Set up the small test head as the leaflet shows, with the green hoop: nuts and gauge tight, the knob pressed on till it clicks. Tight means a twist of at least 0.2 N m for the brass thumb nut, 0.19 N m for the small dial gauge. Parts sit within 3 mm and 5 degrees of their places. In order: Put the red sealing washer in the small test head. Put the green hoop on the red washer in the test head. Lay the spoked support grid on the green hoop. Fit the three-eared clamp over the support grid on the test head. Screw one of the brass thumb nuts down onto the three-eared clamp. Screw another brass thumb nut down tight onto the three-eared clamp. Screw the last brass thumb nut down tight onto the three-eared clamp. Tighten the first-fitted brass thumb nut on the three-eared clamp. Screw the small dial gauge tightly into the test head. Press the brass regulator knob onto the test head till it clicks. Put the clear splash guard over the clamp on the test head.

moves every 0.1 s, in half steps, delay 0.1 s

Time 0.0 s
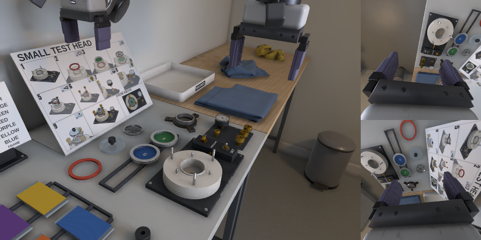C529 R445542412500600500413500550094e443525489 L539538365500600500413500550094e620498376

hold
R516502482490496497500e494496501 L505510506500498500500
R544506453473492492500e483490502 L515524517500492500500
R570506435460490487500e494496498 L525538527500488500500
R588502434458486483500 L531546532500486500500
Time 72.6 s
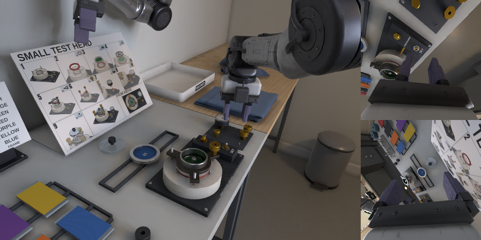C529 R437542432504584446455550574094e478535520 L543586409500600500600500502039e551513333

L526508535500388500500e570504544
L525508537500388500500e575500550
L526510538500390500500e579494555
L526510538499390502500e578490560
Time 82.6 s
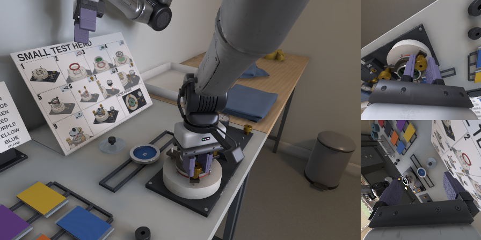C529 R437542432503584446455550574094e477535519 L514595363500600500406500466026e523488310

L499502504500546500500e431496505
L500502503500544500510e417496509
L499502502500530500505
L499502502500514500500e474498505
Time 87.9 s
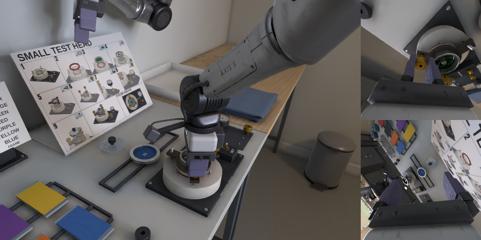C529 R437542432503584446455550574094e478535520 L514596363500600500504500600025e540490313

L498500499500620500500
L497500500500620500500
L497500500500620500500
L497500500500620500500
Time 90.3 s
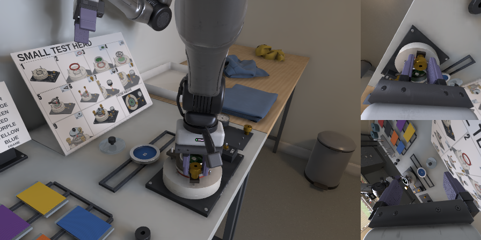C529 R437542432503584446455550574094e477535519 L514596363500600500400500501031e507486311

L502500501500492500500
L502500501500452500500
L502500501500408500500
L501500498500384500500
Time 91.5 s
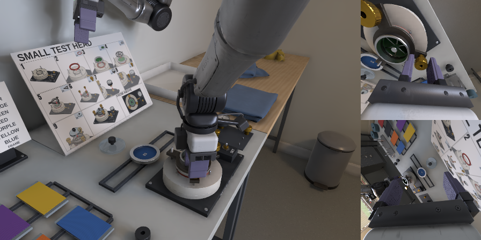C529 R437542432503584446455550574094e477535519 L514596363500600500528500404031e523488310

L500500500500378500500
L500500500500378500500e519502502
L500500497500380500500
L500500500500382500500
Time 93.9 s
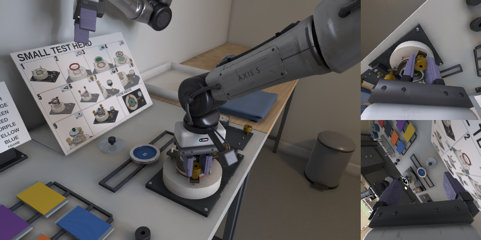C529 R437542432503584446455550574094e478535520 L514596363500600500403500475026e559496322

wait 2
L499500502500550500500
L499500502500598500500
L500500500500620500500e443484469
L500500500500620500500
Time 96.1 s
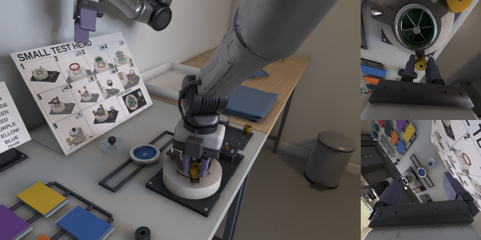C529 R437542432503584446455550574094e477535519 L514596363500600500591500459026e528488311

L497500500500622500500e467498500
L497500500500622500500
L497500500500620500500
L497500500500620500500
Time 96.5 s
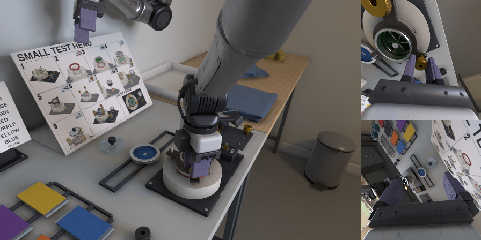C529 R437542432503584446455550574094e478535519 L514596363500600500526500404026e523488310

L497500500500620500500
L499500502500620500500
L499500502500620500500
L499502502500620500500
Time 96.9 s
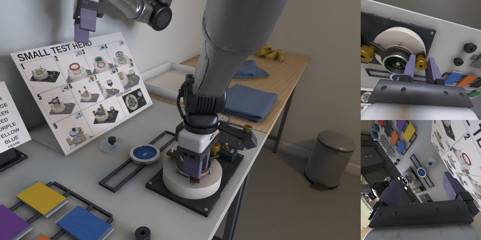C529 R437542432503584446455550574094e478535520 L514596363500600500452500412026e517487310

L499500502500620500500e452498506
L500500500500612500510
L500500500500572500505
L500500500500528500500
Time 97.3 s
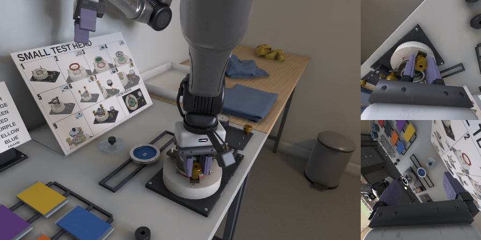C529 R437542432503584446455550574094e478535520 L514596363500600500401500489026e508486311

hold
hold
hold
L500500500500492500500
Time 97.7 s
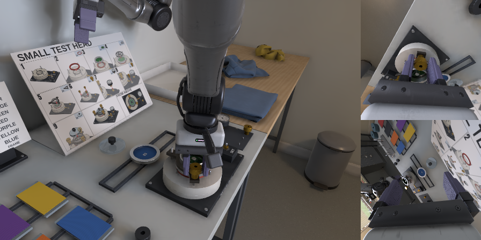C529 R437542432503584446455550574094e477535520 L514596363500600500400500501031e506486312

L499500502500452500500
L499500502500408500500
L500500500500384500500
L501500498500380500500
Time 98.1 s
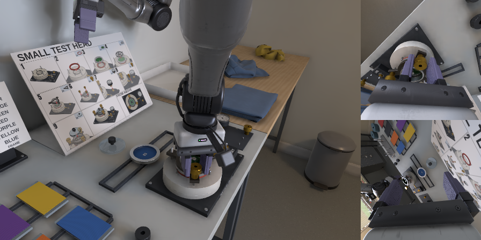C529 R437542432503584446455550574094e477535519 L514596363500600500405500468031e510487311

L500500500500380500500
L500500500500380500500
L500500500499380502500
L500500497499380502500
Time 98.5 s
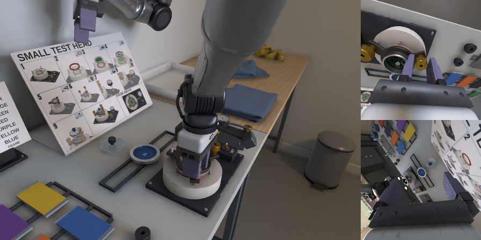C529 R437542432504584446455550574094e477535519 L514596363500600500463500407031e518487310

L500500500500380500500
L500500500500380500500
L500500500500380500500
L500500500500380500500
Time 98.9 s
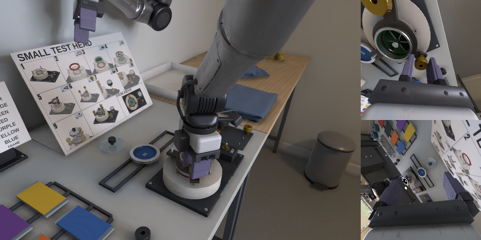C529 R437542432503584446455550574094e477535520 L513596363500600500548500412031e525488310

L500500500500380500500
L500500500500380500500
L501500498500380500500e519502502
L500500500499380502500
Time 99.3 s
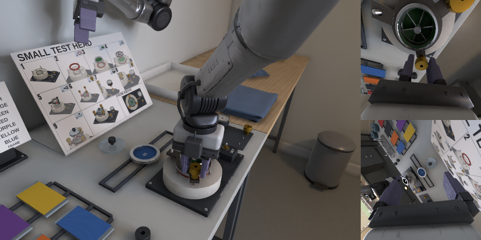C529 R437542432503584446455550574094e477535520 L514596363500600500598500480031e530489311

L500500500499380502500
L502500501500378500500
L500500500500380500500
L500500500502380501500
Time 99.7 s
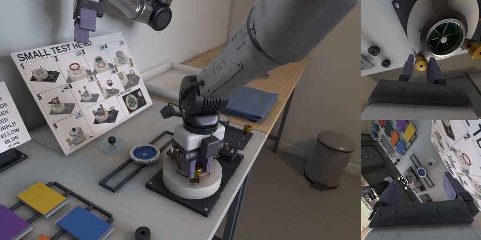C529 R437542432503584446455550574094e477535519 L514596363500600500578500562031e535490312

L502500501502380501500
L502500501500380500500
L500500500500380500500
L500500500500380500500e525506510
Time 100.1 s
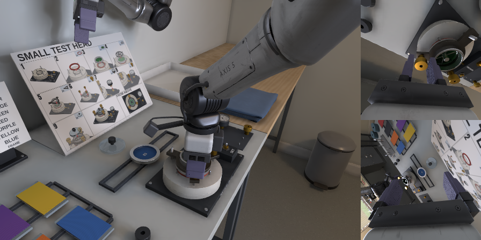C529 R437542432504584446455550574094e477535519 L514596363500600500503500600031e541491313

L500500500500380500500
L499500502500380500500
L502502501500380500500
L502502501500380500500
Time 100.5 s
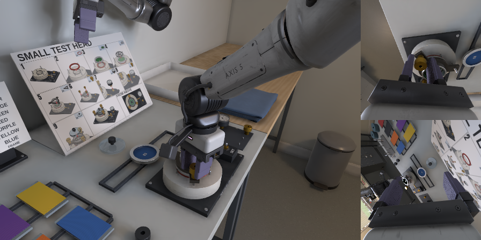C529 R437542432503584446455550574094e477535519 L514596363500600500425500566031e548492316

L500500500500380500500
L500500500500388500484e545514527
L500500500500428500500
L498500499499472502500
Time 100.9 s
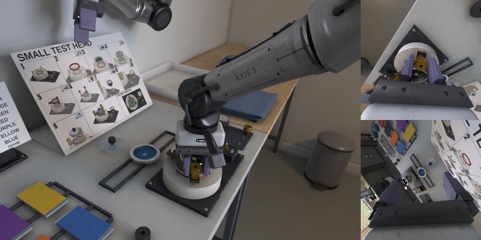C529 R437542432504584446455550574094e478535520 L514596363500600500401500487031e558495321

hold
hold
hold
hold
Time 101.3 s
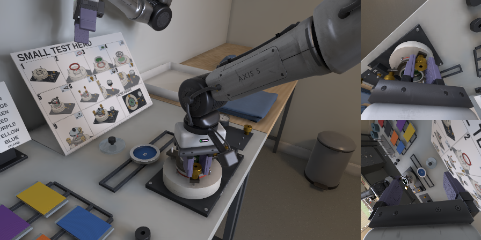C529 R437542432503584446455550574094e478535520 L514596363500600500403500475025e560496322

hold
L499500502500548500500
L499500502500594500500
L499500502500616500500
L499500502500616500500
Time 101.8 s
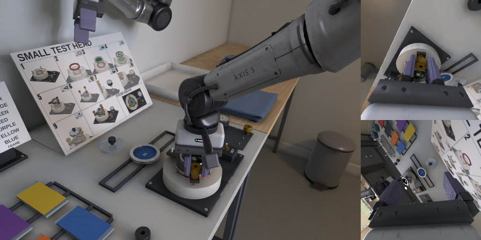C529 R437542432503584446455550574094e478535519 L514596363500600500400500507025e555495320

L500500500500616500500
L500500500500616500500
L500500500500616500500e458488483
L500500500500616500500
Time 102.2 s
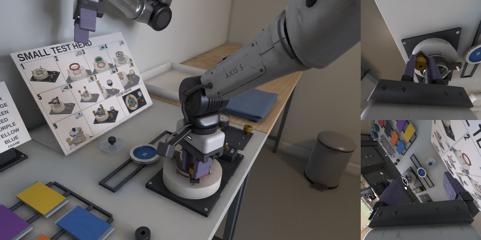C529 R437542432503584446455550574094e478535520 L514596363500600500447500585025e547492315

L500500500500616500500
L500500500500616500500
L498500499500616500500
L498500499500616500500
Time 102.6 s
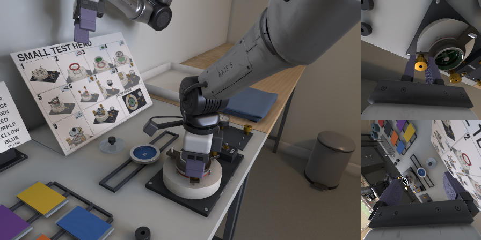C529 R437542432503584446455550574094e478535520 L514596363500600500518500598025e539491313

L498500499500616500500
L498500499500616500500
L498500499500616500500
L498500499500616500500
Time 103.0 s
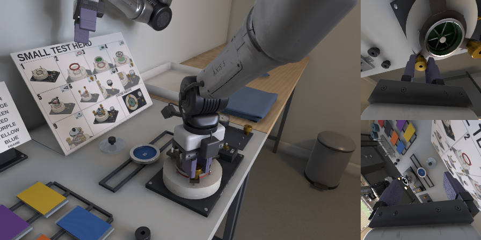C529 R437542432503584446455550574094e478535520 L514596363500600500591500542025e534490312

L498500499500616500500
L498500499500618500500
L498500499500616500500e470496497
L497500498500616500500
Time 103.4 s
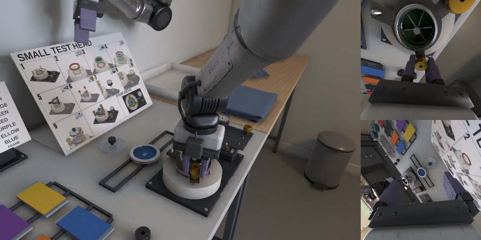C529 R437542432503584446455550574094e478535520 L514596363500600500592500460025e529489311

L497500498500616500500
L497500500500616500500
L497500500500616500500
L497500500500618500500
